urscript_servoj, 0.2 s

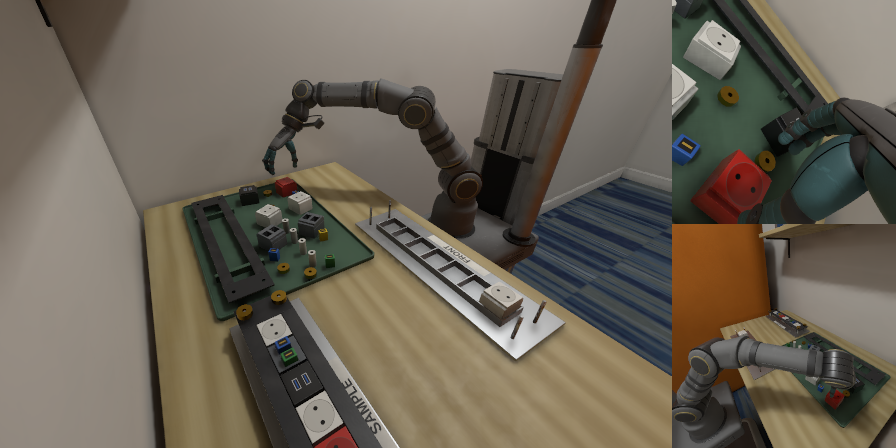R joints 26 28 -24 66 43 68 -61, 505 -281 90, 0 0 -100, 99 11 0, 63, tips 13 1 105, 17 77 106, 3 77 106. Torso joints 355. Base. Camera 790 554 453, -40 -73 -55, -87 50 -3
servoj([0.4584, 0.4875, -0.4186, 1.1486, 0.7470, 1.1906, -1.0619])
rq_move(55)
set_thumb([0.013, 0.001, 0.105])
set_index([0.017, 0.077, 0.106])
set_middle([0.003, 0.077, 0.106])
set_torso([0.355])
set_base([0.000, 0.000, 0.0000])

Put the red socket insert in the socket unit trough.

servoj([0.4531, 0.4828, -0.4150, 1.1848, 0.7500, 1.1616, -1.0784])
rq_move(54)
set_thumb([0.012, 0.001, 0.104])
set_index([0.017, 0.078, 0.106])
set_base([0.000, 0.000, -0.0004])
